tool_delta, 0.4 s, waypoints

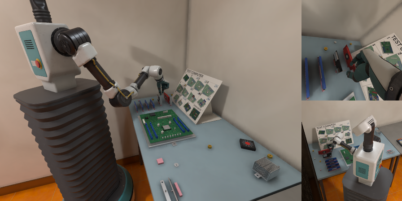R 65 390 1021, 2 100 3, 50 -4 87, 11, tips 15 29 124, 15 65 125, 6 44 74, -10 40 66, -21 39 60. Base. Camera 510, -2 41 91, 100 6 0

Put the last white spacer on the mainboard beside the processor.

R500500500500500500501t501500500i500499500m500500500r500500500l500500500 B543527575
